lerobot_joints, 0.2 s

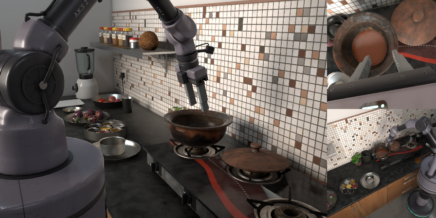R joints -25 39 89 -17 39 18, 585 241 288, 33 8 -94, 5 -100 -7, 59. Torso joints 290. Camera -12 -653 559, 44 86 -26, 89 -46 0
{"j1.pos": -25.0, "j2.pos": 38.7, "j3.pos": 88.6, "j4.pos": -16.6, "j5.pos": 38.6, "j6.pos": 17.8, "grip.pos": 54, "t1.pos": 289.6}

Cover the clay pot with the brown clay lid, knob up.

{"j1.pos": -19.8, "j2.pos": 40.8, "j3.pos": 88.4, "j4.pos": -15.2, "j5.pos": 34.2, "j6.pos": 10.4, "grip.pos": 57, "t1.pos": 289.6}
